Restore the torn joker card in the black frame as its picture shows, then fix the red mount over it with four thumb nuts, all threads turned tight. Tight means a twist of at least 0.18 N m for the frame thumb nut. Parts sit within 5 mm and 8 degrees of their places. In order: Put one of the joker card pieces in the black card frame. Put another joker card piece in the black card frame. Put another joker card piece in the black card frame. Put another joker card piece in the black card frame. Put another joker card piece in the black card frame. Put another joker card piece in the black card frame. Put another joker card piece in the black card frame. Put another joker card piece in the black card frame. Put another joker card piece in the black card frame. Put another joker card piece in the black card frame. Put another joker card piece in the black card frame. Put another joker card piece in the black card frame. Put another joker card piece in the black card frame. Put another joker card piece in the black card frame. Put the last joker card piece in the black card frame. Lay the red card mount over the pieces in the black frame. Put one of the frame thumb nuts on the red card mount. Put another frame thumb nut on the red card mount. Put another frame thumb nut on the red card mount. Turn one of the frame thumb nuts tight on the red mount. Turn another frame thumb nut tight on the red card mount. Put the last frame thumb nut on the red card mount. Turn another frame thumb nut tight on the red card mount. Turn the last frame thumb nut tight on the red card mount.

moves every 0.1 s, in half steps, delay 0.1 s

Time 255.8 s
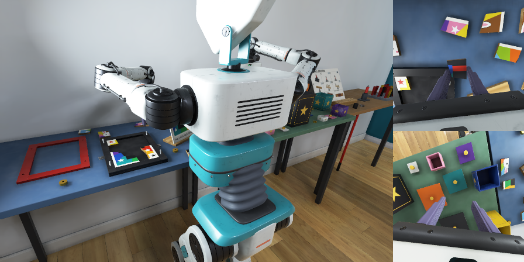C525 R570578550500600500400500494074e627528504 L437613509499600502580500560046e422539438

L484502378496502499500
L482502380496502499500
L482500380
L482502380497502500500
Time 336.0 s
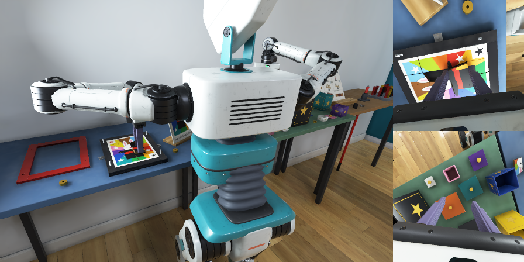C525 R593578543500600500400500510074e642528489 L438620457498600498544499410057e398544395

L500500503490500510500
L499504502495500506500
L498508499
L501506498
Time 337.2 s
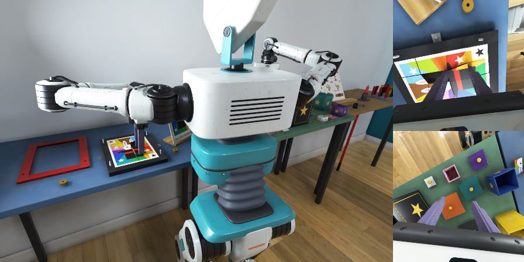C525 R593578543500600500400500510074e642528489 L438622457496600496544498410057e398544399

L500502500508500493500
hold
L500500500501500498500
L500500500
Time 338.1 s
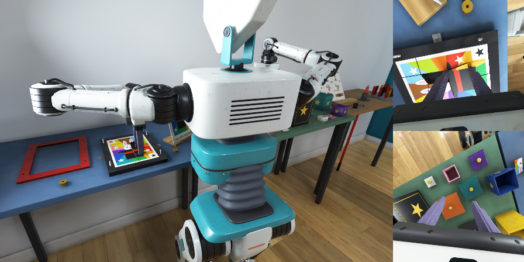C525 R593578543500600500400500510074e642528489 L438622457500600500544500410066e398545394

hold
hold
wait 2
L500480500
L507462500500496500491
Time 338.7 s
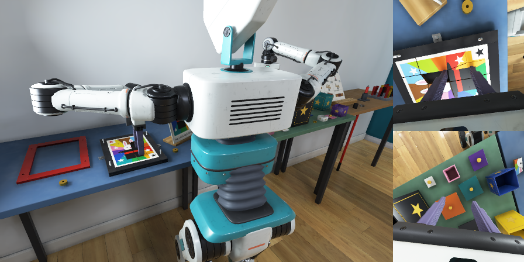C525 R593578543500600500400500510074e642528489 L438622457500600500544500410064e398545394

L535462503500486500500
L567474507500474500500
L593486509500464500500e510474584
L609494510500458500500e516472603
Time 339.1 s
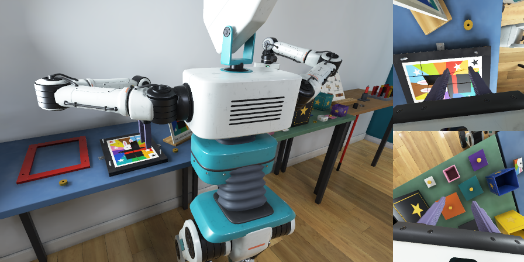C525 R593578543500600500400500510074e642528489 L448615458500600500556500417055e398543399

L613500511498456499500
L615502512498454499500
L614500517501454498500
L611500524501454498500
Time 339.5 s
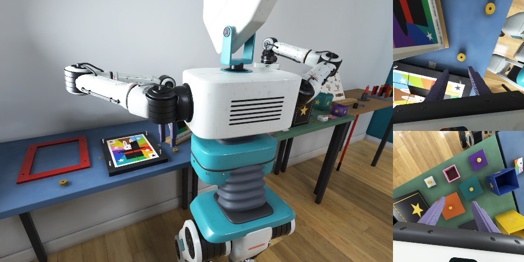C525 R593578543500600500400500510074e642528489 L473614460499600500580501440055e405538425

L599500545500452497500
L586500568500452497500e574492589
L576500586501452498500
L569500595503454500500
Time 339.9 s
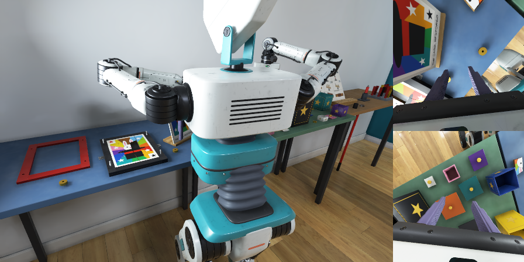C525 R593578543500600500400500510074e642528489 L494614471500600499596500472055e421536448

L565500597501454498500
L562500598501454498500
L563500600504454498500
L562500598504454498500
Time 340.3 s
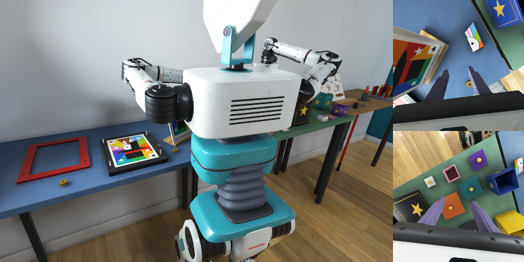C525 R593578543500600500400500510074e642528489 L508614492500600499600501506055e438537462

L557504589503458500500
L546510576503466500500
L526522549503480500500
L508532523503490500500
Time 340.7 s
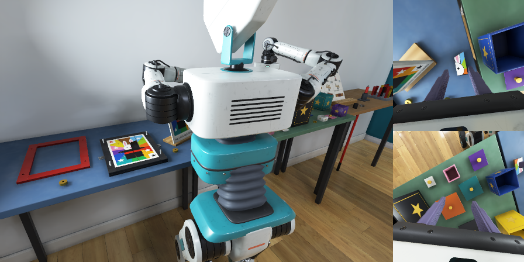C525 R593578543500600500400500510074e642528489 L521616509500600499594500533055e456539469

L499524509
hold
hold
hold
hold
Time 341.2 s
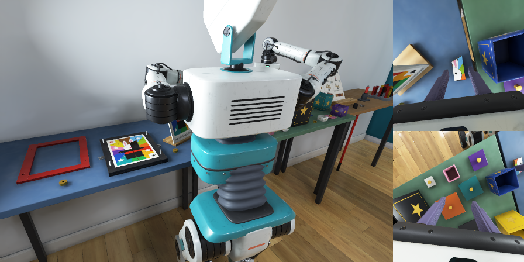C525 R593578543500600500400500510074e642528489 L521620511500600500593500536055e458542470

hold
L499500502
hold
L497500500
hold
L500500500
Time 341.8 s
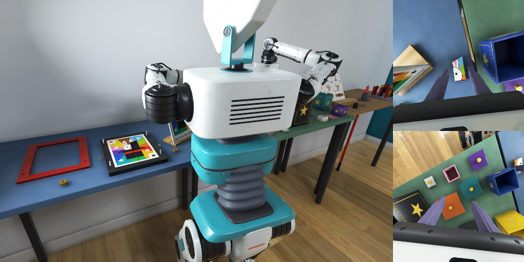C525 R593578543500600500400500510074e642528489 L520620511500600500593500536055e458542470

L500502500500500500489
L500512500
L500522500
L500524500
L501522498
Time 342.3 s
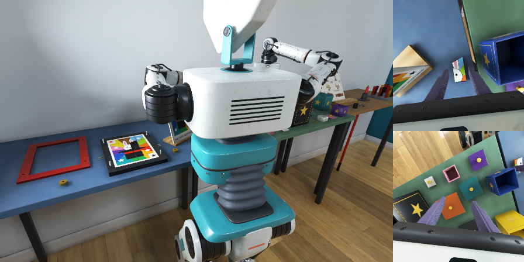C525 R593578543500600500400500510074e642528489 L520622511500600500593500536055e458543470

L501514498
hold
hold
L500500500500500500484
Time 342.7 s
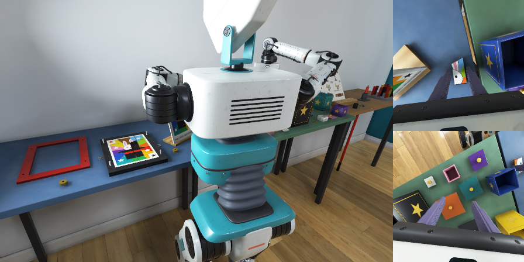C525 R593578543500600500400500510074e642528489 L521625511500600500593500536044e458545470

hold
hold
hold
L500500500500500500494
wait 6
L500478500
L500456497
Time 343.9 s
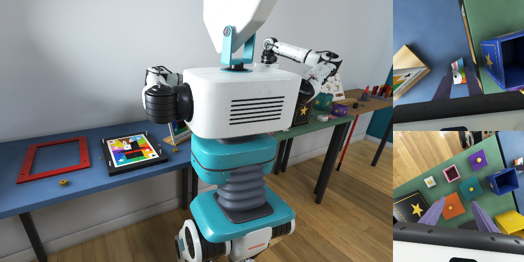C525 R593578543500600500400500510074e642528489 L521625511500600500593500536033e458545470

L489442485
L474444468
L449464441500498500500
L428488412
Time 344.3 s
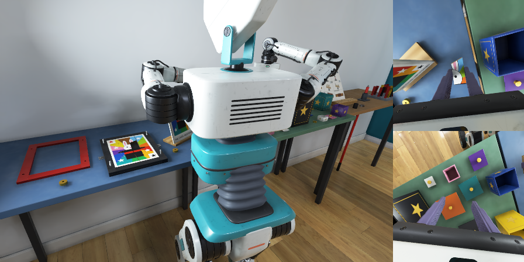C525 R593578543500600500400500510074e642528489 L518614507500600501593500536033e454538469

L417500400497498500500e399482448
L414500397497496500500
L414500397
L414502397497498500500
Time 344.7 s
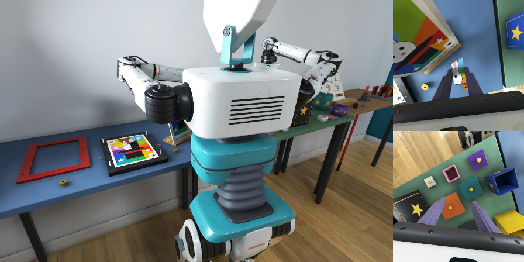C525 R593578543500600500400500510074e642528489 L501612487500600502593499538033e432534457

L414502397496498502500
L409502404496496502500
L395502430
L381502463497498500500e431510368
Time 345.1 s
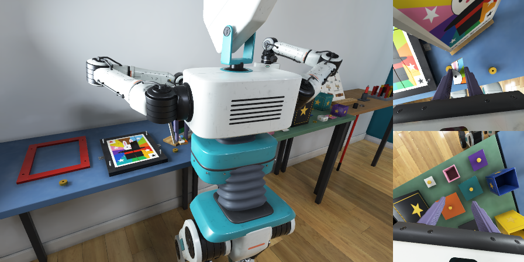C525 R593578543500600500400500510074e642528489 L482612466500600502592499540033e412535438

L374502497497498500500
L372500523499496502500
L370500536
L371502537499498502500
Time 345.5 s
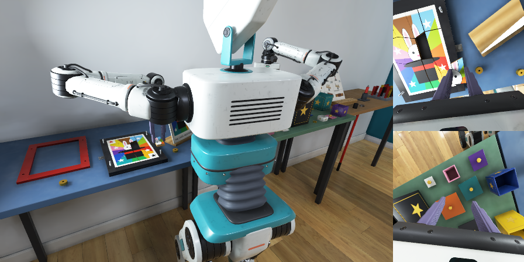C525 R593578543500600500400500510074e642528489 L456612463501600501591499542033e401538411

L385510532499498502500
L406518528500498503500
L441532519
L474540508
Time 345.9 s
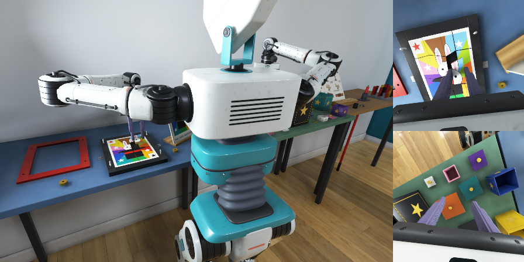C525 R593578543500600500400500510074e642528489 L432614470501600500590499543033e399542402

L493528502e500500503
hold
hold
hold
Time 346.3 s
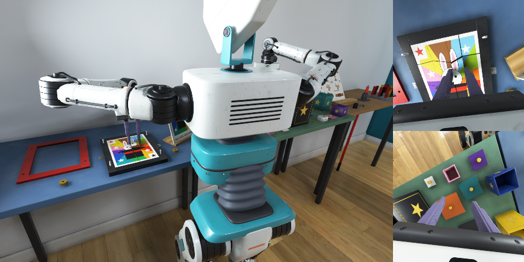C525 R593578543500600500400500510074e642528489 L429620471500600500590500543033e399542403

hold
L500498500494498505500
L500498500487498511500
L499496502483500513500
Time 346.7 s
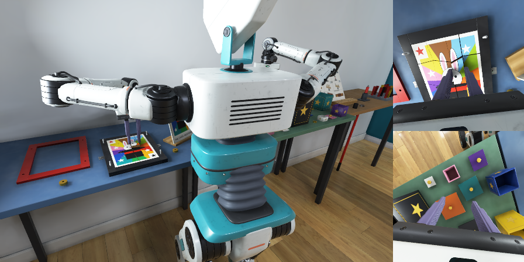C525 R593578543500600500400500510074e642528489 L429620471498600497590503544033e399542404

L498498499485500511500
L501502498490498507500
L500506500
L499506502500500500500
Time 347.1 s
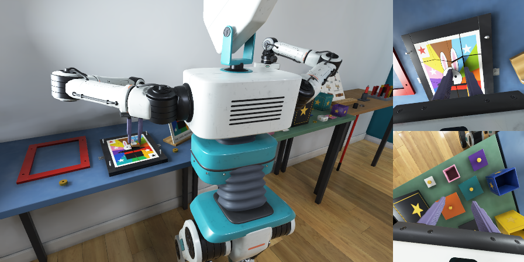C525 R593578543500600500400500510074e642528489 L429620471491599488589514544033e401540413

hold
L502502501
hold
L500502503505500496500
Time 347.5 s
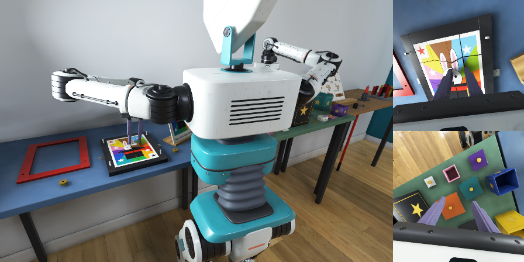C525 R593578543500600500400500510074e642528489 L429620471491599488589513544033e401541413

L499504502509500494500
L498506499510500493500
L500506497511500491500
L500506500511500491500
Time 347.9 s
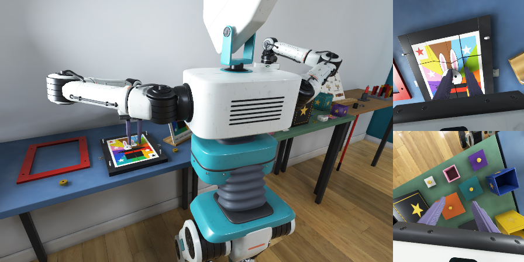C525 R593578543500600500400500510074e642528489 L428621471495600495589506544033e400542409

L500504500510500493500
hold
L500500500
hold
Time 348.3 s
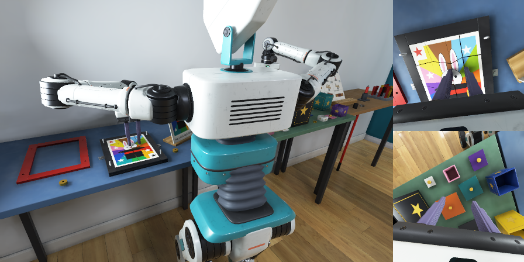C525 R593578543500600500400500510074e642528489 L428622471500600500590500544033e399543403

hold
L500500500500500500510
L500500500500500500508
hold
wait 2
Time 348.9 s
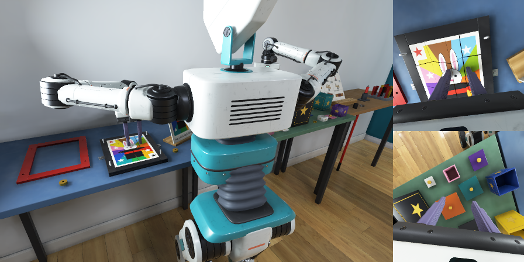C525 R593578543500600500400500510074e642528489 L429622471500600500590500544043e399543403

hold
hold
hold
L498484499
L494468498500500500511
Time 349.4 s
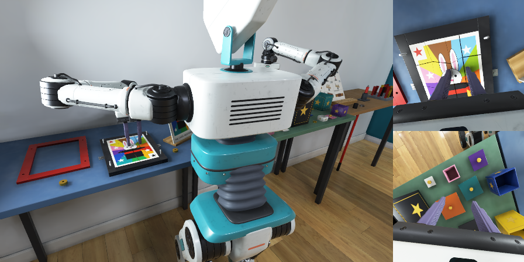C525 R593578543500600500400500510074e642528489 L428622471500600500590500544041e399543403

L474462491
L447468481
L417482471500498500500
L397494464500496500500
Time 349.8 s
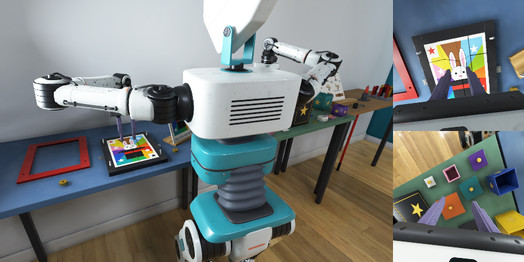C525 R593578543500600500400500510074e642528489 L420614469500600501590500544052e398542398

L388500460
L387502462500498500500
L387502462
L391502462499496502500
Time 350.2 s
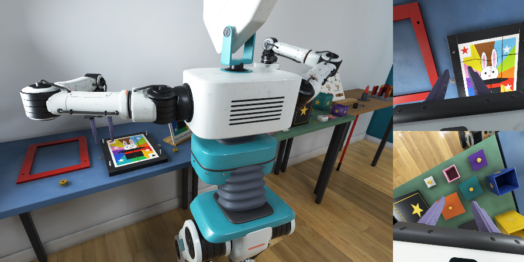C525 R593578543500600500400500510074e642528489 L396614460501600501589499546052e399545385

L408508467
L429518475
L458528486
L484534495
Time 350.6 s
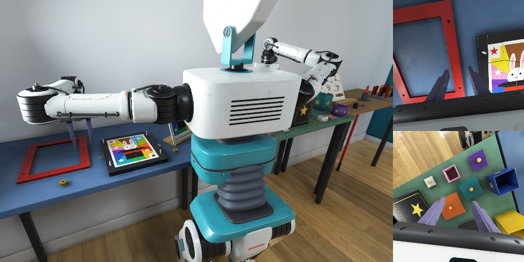C525 R593578543500600500400500510074e642528489 L378617454501600500588499548052e399546382

L497522500
hold
L500500500
hold
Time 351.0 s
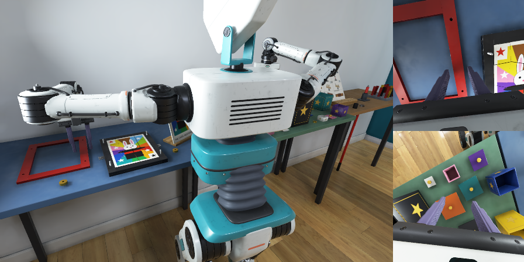C525 R593578543500600500400500510074e642528489 L377621453500600500588500548052e399547382

L499502502500498500489
L498512503e501494508
L497522508
L497524508
L498524503
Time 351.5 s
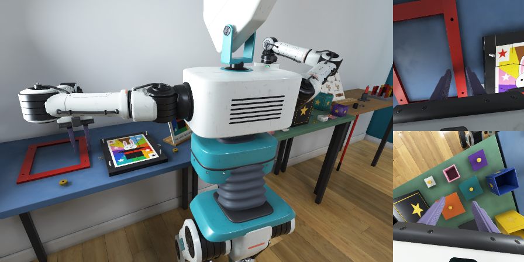C525 R593578543500600500400500510074e642527489 L376623454500600500587500549041e399546383

hold
L500504500
hold
L500500500500500500478
hold
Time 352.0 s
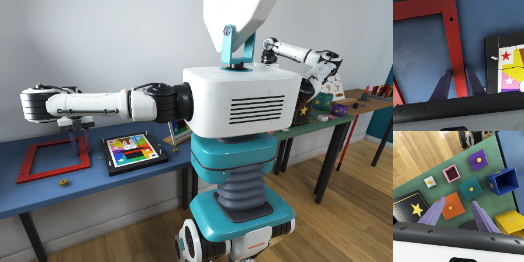C525 R593578543500600500400500510074e642527489 L376626455500600500587500548041e399547384

hold
hold
hold
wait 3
L500478500
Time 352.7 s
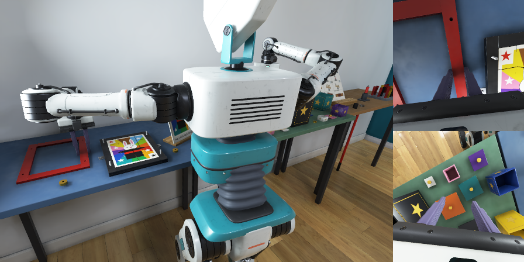C525 R593578543500600500400500510074e642527489 L376626455500600500587500548032e399547384

L503456500
L518440503
L537438507
L568458512
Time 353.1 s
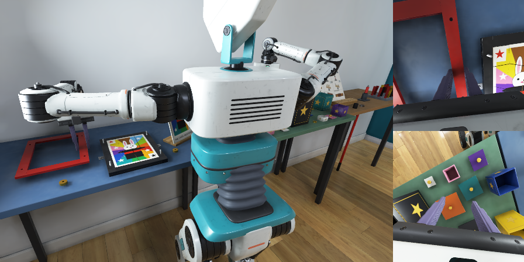C525 R593578543500600500400500510074e642527489 L377619455500600501587499549032e399546383

L594484517
L606498518
L609500518
Re498500499 L610500519e497490525
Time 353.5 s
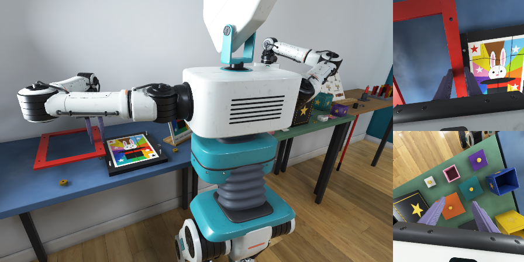C525 R593578543500600500400500510074e642527489 L396613458499600500587500549032e399545383

L610500519e497486535
L607500519e496486542
L610500519
L610500519
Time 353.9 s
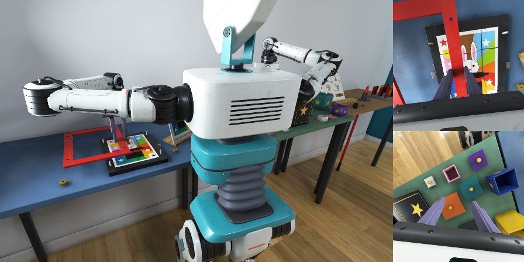C525 R593578543500600500400500510074e642527489 L419613462500600500587500549032e398543390

L609500518
L606500518
L597500516e514480579
L568506512
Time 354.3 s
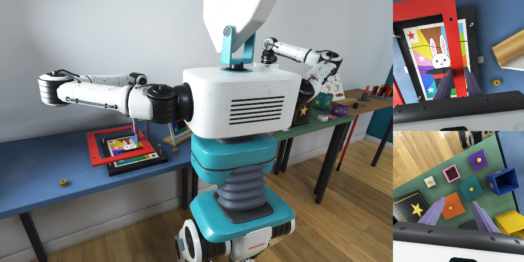C525 R593578543500600500400500510074e642527489 L443613466500600500587500549032e399540405

L537512507
L515510503
hold
hold
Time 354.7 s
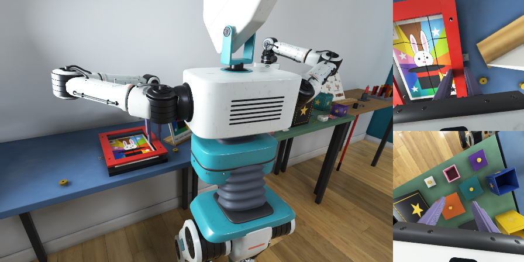C525 R593578543500600500400500510074e642527489 L453615468500600500587500548032e401539414

L498498499
L498500499
L498502499
L500506497
L500510497
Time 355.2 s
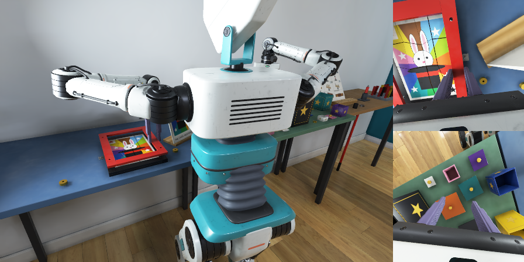C525 R593578543500600500400500510074e642527489 L453616468500600500587499549032e401539414

L500510500
L500500500
hold
hold
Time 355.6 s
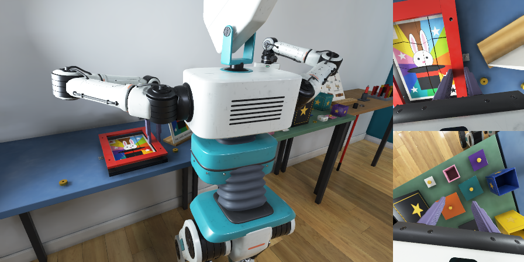C525 R593578543500600500400500510074e642527489 L453616467500600500587500549032e401539414

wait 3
L500494500
L500490500
hold
hold
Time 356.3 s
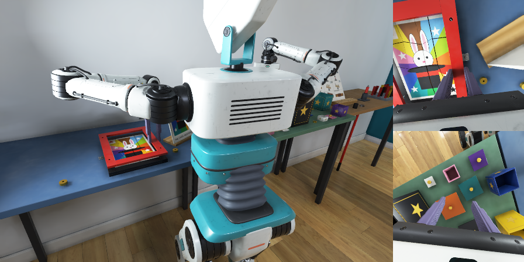C525 R593578543500600500400500510074e642527489 L453615467501600500587499548032e401539413

L500498500
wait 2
L500500503
L502500504
hold
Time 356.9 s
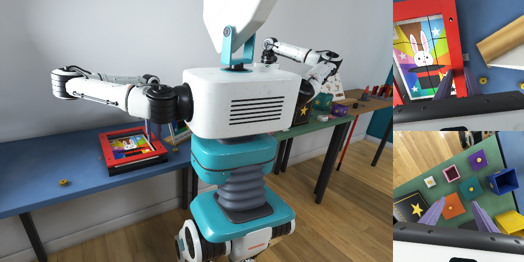C525 R593578543500600500400500510074e642527489 L453615468500600500587499548032e401539414

hold
hold
L498498499
L497498498
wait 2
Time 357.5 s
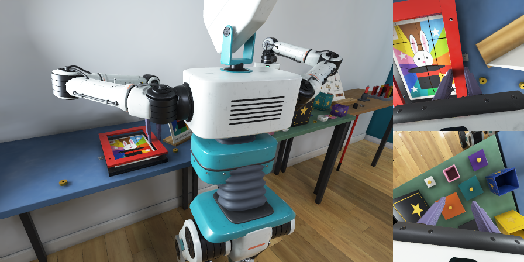C525 R593578543500600500400500510074e642527489 L453615468500600500587499549032e401539414

hold
L500502500
L501506498
L501508498
L500510500
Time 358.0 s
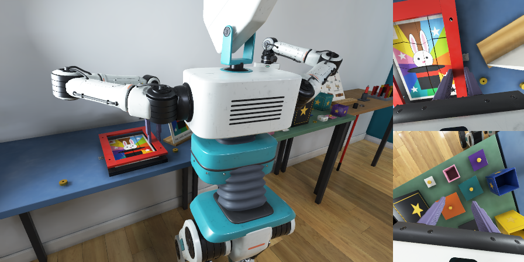C525 R593578543500600500400500510074e642527489 L453616467500600500587499548032e401539414

L500510500
L500500500
hold
hold
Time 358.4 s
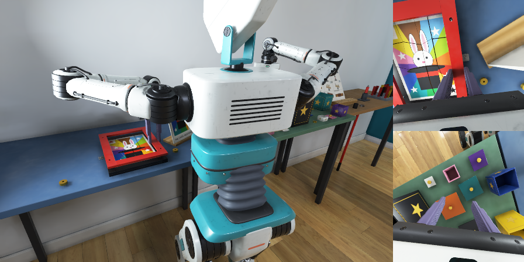C525 R593578543500600500400500510074e642527489 L453616468500600500587500549032e401540414

hold
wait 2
L500494500
L500488500
L500490500
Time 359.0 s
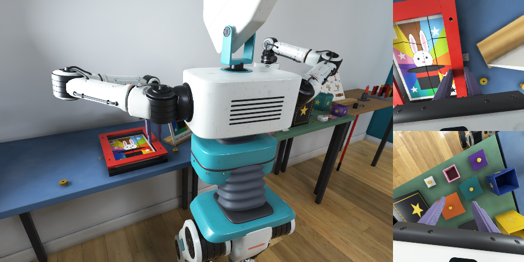C525 R593578543500600500400500510074e642527489 L453616467500600500587500548032e401540414

hold
hold
L500498503
hold
L500498503
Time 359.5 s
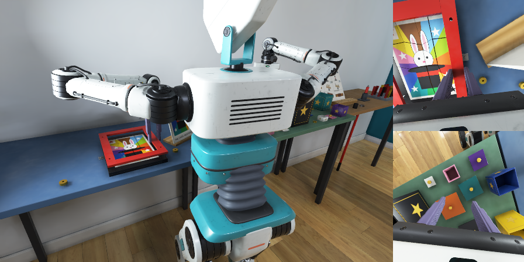C525 R593578543500600500400500510074e642527489 L453615468500600500587499548032e401539414

hold
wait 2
L498502499
L498506499
L498510499
